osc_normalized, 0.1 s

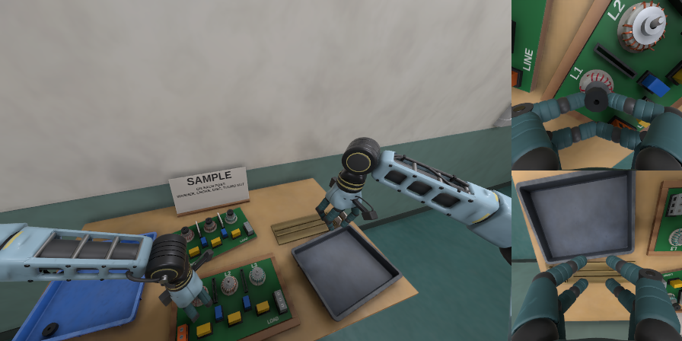R 415 -305 176, 0 0 -100, -9 100 0, 24, tips 19 -20 131, 19 20 131, -19 20 131, -19 -21 131. L 341 120 36, 0 0 -100, -76 -65 0, 18, tips 19 16 108, 19 -17 109, -19 -6 103, -19 4 103. Base. Camera 139 -18 590, 80 -15 -58, -19 -98 0

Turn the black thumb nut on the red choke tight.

[0.000, 0.000, 0.000, 0.000, 0.000, 0.000, 0.56, 0.000, 0.000, 0.000, 0.000, 0.000, 0.000, 0.000, 0.000, 0.000, 0.000, 0.000, 0.000, 0.002, 0.001, 0.000, 0.002, 0.001, -0.034, 0.95, 0.000, 0.000, 0.000, 0.000, 0.000, 0.000, 0.000, 0.000, 0.000, 0.000, 0.000, 0.000, 0.000, 0.000, 0.000]
